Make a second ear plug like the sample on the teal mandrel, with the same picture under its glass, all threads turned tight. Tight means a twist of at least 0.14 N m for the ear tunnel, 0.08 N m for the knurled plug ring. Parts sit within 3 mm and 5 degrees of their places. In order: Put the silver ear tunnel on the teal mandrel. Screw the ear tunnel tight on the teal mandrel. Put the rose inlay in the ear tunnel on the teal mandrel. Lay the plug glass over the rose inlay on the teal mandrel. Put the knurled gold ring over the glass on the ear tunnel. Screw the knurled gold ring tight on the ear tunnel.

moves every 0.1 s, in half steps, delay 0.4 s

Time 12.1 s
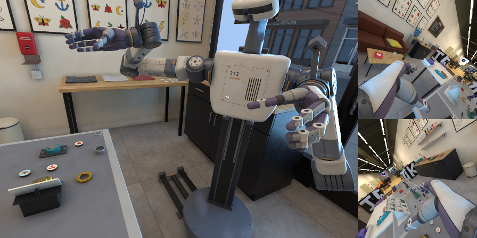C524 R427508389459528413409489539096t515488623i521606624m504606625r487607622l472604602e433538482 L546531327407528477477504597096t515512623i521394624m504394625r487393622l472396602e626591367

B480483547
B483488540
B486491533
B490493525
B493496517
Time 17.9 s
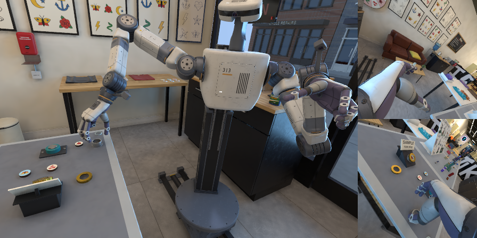C524 R419595406500600500437500422059t515510624i524584625m506584625r490540566l478539560e434493490 L576531346418528450449504586096t515512623i521394624m504394625r487393622l472396602e640591408

hold
hold
R502500501
hold
R502508501
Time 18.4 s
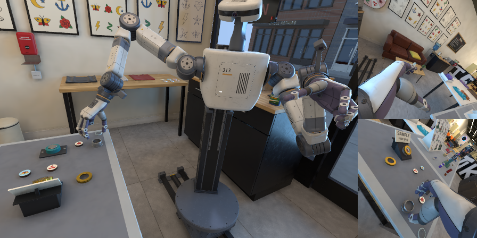C524 R414598412500600500437500422059t515510624i524584625m506584625r490540566l478539560e435494493 L576531346418529450449504586096t515512623i521394624m504394625r487393622l472396602e640591408

R503520499
R503532499
R503538499
R502538501
R502528501
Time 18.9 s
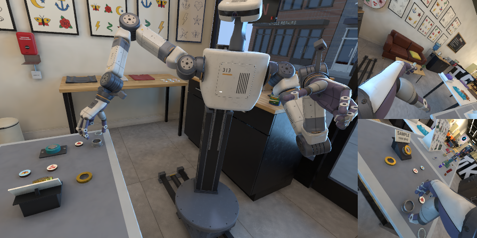C524 R415599413500600500437500422059t515510624i524584625m506584625r490540566l478539560e434495493 L576531346418529450449504586096t515512623i521394624m504394625r487393622l472396602e640591408

R500516500
R500506500
hold
hold
Rt500505500i500495500m500495500
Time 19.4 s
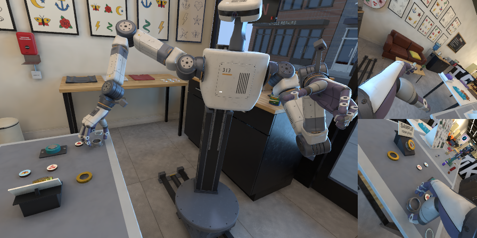C524 R415607413500600500437500422059t515510624i524584625m506584625r490540566l478539560e431502492 L576531346418529450449504586096t515512623i521394624m504394625r487393622l472396602e640591408

hold
Rt500505500i500495500m500495500
Rt500504500i500495500m500495500
Rt500504500i500495500m500495500
Rt500504500i500495500m500495500
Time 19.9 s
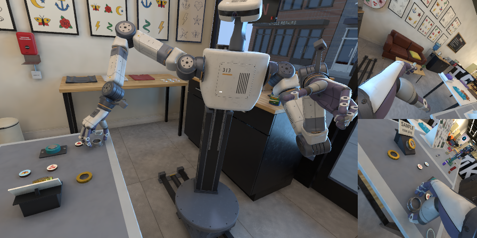C524 R415608413500600500437500422052t515513624i524580626m506580625r490540566l478539560e430503492 L576531346418529450449504586096t515512623i521394624m504394625r487393622l472396602e640591408

Rt500504500i500495500m500495500
Rt500504500i500494500m500495500
Rt500504500i500494500m500495500
Rt499504500i500494500m500495500
Rt500503499i500498499m500499499
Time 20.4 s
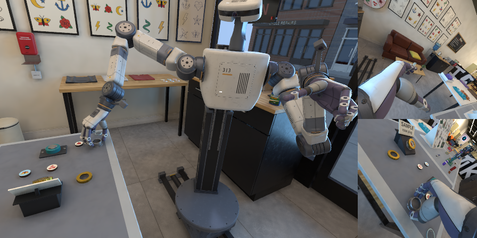C524 R415608413500600500437500422038t515519625i524572626m506573625r490540566l478539560e430503492 L576531346418529450449504586096t515512623i521394624m504394625r487393622l472396602e640591408

Rt500509498i499497499m500497499r500500498l500500498
Rt501516497i499494498m500495498r500500497l501500497
Rt501516496i499493498m500493497
R500496500t502516496i499491498m500492497r500500497l501501497
R498490499r500500497
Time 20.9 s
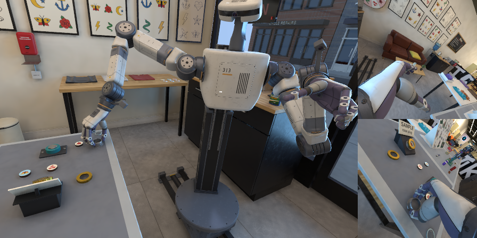C524 R415608413500600500437500422033t515521624i524568625m506570625r490540566l478539559e430503492 L576531346418529450449504586096t515512623i521394624m504394625r487393622l472396602e640591408

R494480498500492500500m500492498r500500497l500500498
R487468495500476500500r500500497l500500498
R474458490500464500500
R460452481500460500500r500501497l500501498
R442452468500460500500
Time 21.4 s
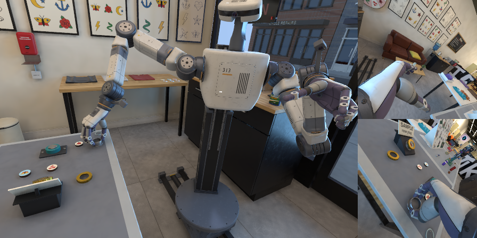C524 R415606412500600500438500421031t515523624i524568625m506569625r491540561l479540555e431501492 L576531346418529450449504586096t515512623i521394624m504394625r487393622l472396602e640591408

R428458458500462500500e525444375
R421464454498460499500r499501499l500501499e512480387
R418472457501460498500e495514411
R422480462500460500500e482536434
R429490467500460500500r500501499l500500499
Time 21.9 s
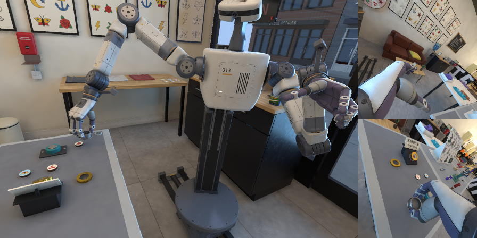C524 R403594406499600500467500405031t516523624i524568625m506569625r491541557l479541552e438483472 L576531346418528450449504586096t515512623i521394624m504394625r487393622l472396602e640591408

R444496473498460499500
R459502478498460499500
R475504486500450500500
R488502493499430502500
R496500499499422502500
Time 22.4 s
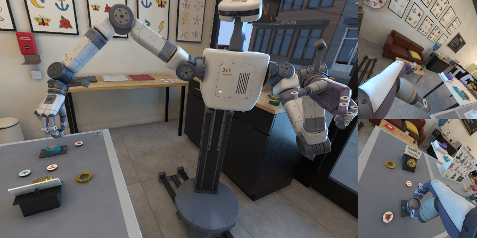C524 R384590396500600500503500400031t516523624i524568625m506569625r490542556l478542551e434492455 L576531346418529450449504586096t515512623i521394624m504394625r487393622l472396602e640591408

R499500502500426500500
R500500500500432500500
R499500502500450500500
R502500501501476498500
R502498501
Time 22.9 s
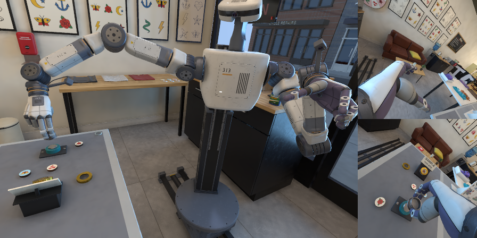C524 R381590395500600500558500419031t516523624i524568625m506569625r490542556l478542551e427510450 L576531346418529450449504586096t515512623i521394624m504394625r487393622l472396602e640591408

hold
hold
R499512497500516500500
R498524499498528499500
R499534502498522499500
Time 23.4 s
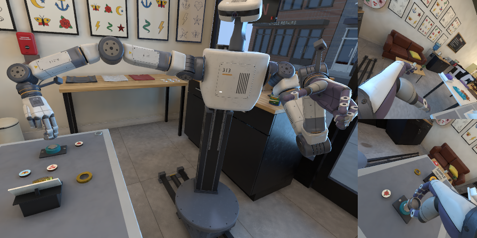C524 R381590395500600500575500434031t516523624i524568625m506569625r490542556l478542551e427519445 L576531346418529450449504586096t515512623i521394624m504394625r487393622l472396602e640591408

R499536502
R498534499
R499524497
R501514498
R500508500
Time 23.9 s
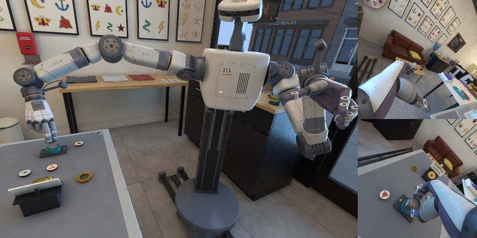C524 R381596395500600500565499424031t516523624i524568625m506569625r490542556l478542551e426518448 L576531346418528450449504586096t515512623i521394624m504394625r487393622l472396602e640591408

R499506502
R500506500
hold
hold
hold
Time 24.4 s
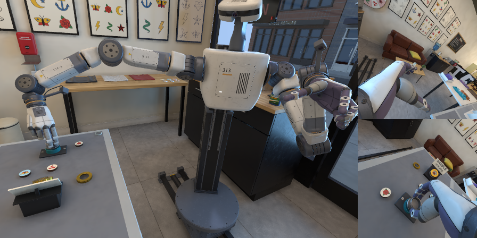C524 R380601395500600500565500424031t516523624i524568625m506569625r490542556l478542551e426521447 L576531346418528450449504586096t515512623i521394624m504394625r487393622l472396602e640591408

hold
R501500498500526500500e503466510
R501500496500552500500e510434519
R501500498500566500500
R501500498500578500500e516424519
R500500496500598500500
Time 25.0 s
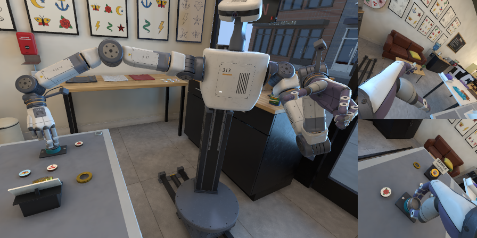C524 R380601395500600500561499421031t516522624i524567625m506568625r490542556l478542551e426519447 L576531346418529450449504586096t515512623i521394624m504394625r487393622l472396602e640591408

R499500497500612500500
R498500499500618500500
R498500499500618500500
R498500499500618500500t504518497r500501500
R500500500502594501500
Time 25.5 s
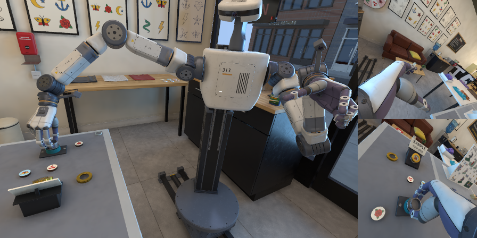C524 R380601394500600499489499401031t515521624i524566625m506568625r490542556l478542551e431500452 L576531346418528450449504586096t515512623i521394624m504394625r487393622l472396602e640591408

R502500501502550501500
hold
hold
hold
hold
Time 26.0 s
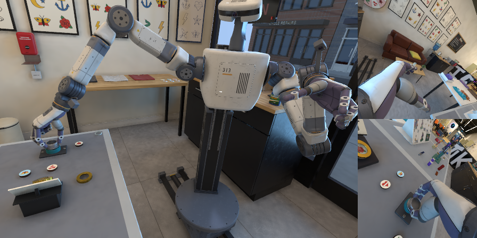C524 R380601394500600500419500441031t516522624i524567625m506569625r490543556l478542551e437491448 L576531346418529450449504586096t515512623i521394624m504394625r487393622l472396602e640591408

Re495504507
Re490508520
Re483514534
Re479518544
Re475524550
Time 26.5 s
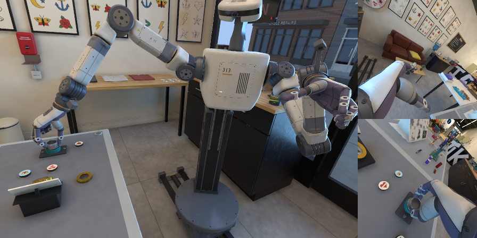C524 R380601394500600500419500441031t516523624i524567625m506569625r490543556l478542551e436491448 L576531346418529450449504586096t515512623i521394624m504394625r487393622l472396602e640591408

R500502500500502500500e473530554
Re475536557
Re477538556
Re479542552
Re481542546
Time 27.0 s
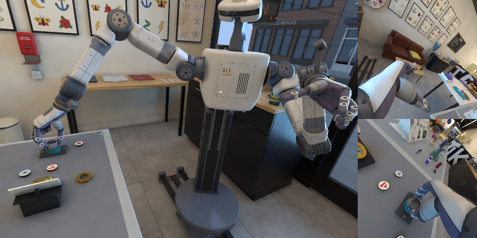C524 R380601394500600500419500442031t516523624i524567625m506569625r490543556l478542551e431496459 L576531346418529450449504586096t515512623i521394624m504394625r487393622l472396602e640591408

Re484542543
Re486544537
Re490540533
Re491538529
Re492538527
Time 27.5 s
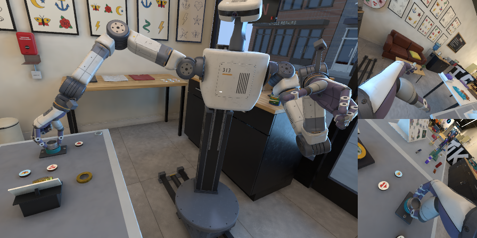C524 R380601394500600500419500442031t516523625i524568625m506569625r490543556l478542551e426506472 L576531346418528450449504586096t515512623i521394624m504394625r487393622l472396602e640591409

Re493536523
Re494532515
Re496528516
Re496530516
Re497530514
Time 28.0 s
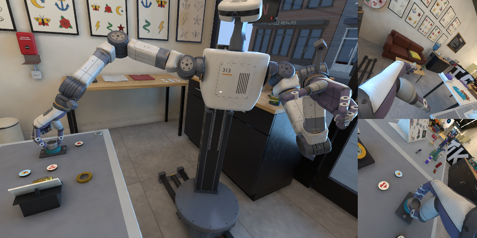C524 R380601394500600500419500442031t516523625i524568625m506569625r490543556l478542551e424515479 L576531346418528450449504586096t515512623i521394624m504394625r487393622l472396602e640591408

Re498528512
Re498526510
Re500524513
Re498524506
Re499524508
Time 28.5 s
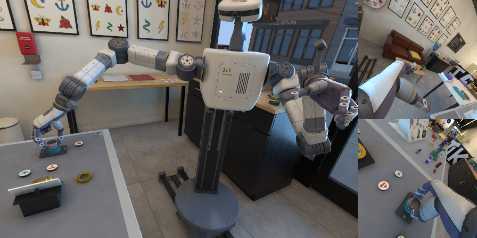C524 R380601394500600500419499442031t516523625i524568625m506569625r490543556l478542551e423523483 L576531346418529450449504586096t515512623i521394624m504394625r487393622l472396602e640591408

Re499524508
hold
hold
hold
R501502498501542498500
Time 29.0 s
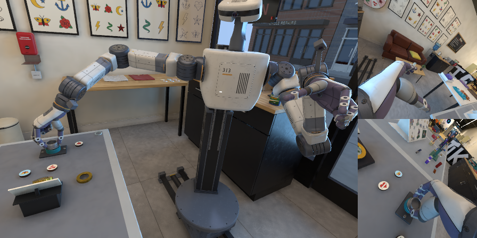C524 R380601394500600500419500442031t516523625i524568626m506569625r490543556l478542551e423529486 L576531346418529450449504586096t515512623i521394624m504394625r487393622l472396602e640591408

R500502500501582498500
R498502499500602500500
R498502499500608500500
R498502499500608500500
R498502499502606501500
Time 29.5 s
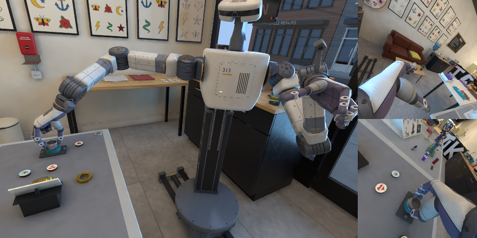C524 R380601394501600500406501465031t516523625i524568626m506569625r490543556l478542551e422531482 L576531346418529450449504586096t515512623i521394624m504394625r487393622l472396602e640591408

R500502500502608501500
R499502502502608501500
R499502502501608498500e520518401
R499502502501606498500
R500500500500598500500
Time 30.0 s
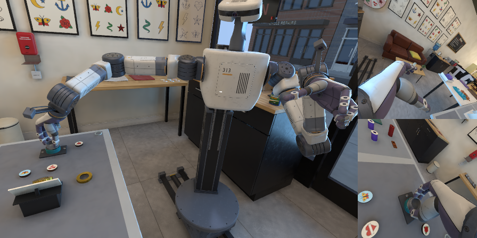C524 R380601395500600499416500555031t516523625i524568626m506569625r490543556l478542551e422537460 L576531346418529450449504586096t515512623i521394624m504394625r487393622l472396602e640591408

R502502501500592500500
R502502501500568500500
R502502501500536500500
Rt501516496
hold
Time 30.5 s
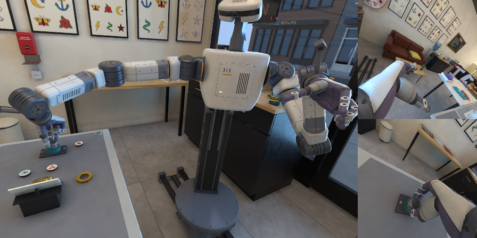C524 R380601395500600499490501599031t516523625i524568626m506569625r490543556l478542551e429542437 L576531346418529450449504586096t515512623i521394624m504394625r487393622l472396602e640591408

hold
Rt500512497i499493498m500494498
R498502499500498500500t500504499i500498499m500498499
Rt500499500i500501500m500501500
R498502499500492500500t500497500i500503500m500503500
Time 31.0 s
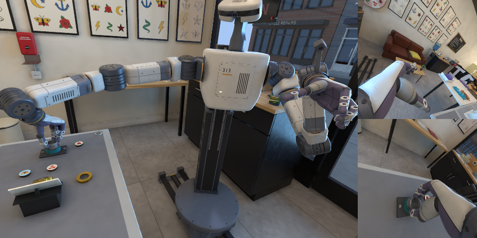C524 R380601395500600499506501600031t517522625i524568626m506569625r490543556l478542551e431543431 L576531346418529450449504586096t515512623i521394624m504394625r487393622l472396602e640591408

R498502499500466500500t500495500i500505500m500505500e480488537
R498502499500436500500t499493500i499509500m500508500r500498503l500499504
R501500503500416500500t499497500i499507500m500506500r500497504l500499503
R501498503500402500500i500503500m500502500r500498506l501498506
R500500500500392500500t499501500l501500503
R501500498500388500500l500500503
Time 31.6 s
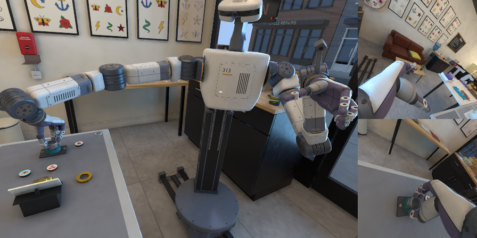C524 R379602395500600500490500599040t517518624i524572625m506573625r490543556l478541551e428541438 L576531346418529450449504586096t515512623i521394624m504394625r487393622l472396602e640592408

R501500498500386500500r500500502l500500502
R503500499500386500500r500500502
R502500501498384499500r500500502
R501498498498386499500r500500502l501500501
R501498498498392499500e507480579
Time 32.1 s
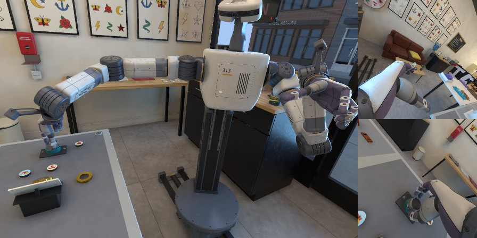C524 R379602395500600500415500552046t516516624i524577625m506577625r490540563l478540557e422536463 L576531346418528450449504586096t515512623i521394624m504394625r487393622l472396602e640592408

R501502498498400499500
R500502500498408499500e508476537
R498500499498420499500
R499498497498430499500
R496500499498436499500
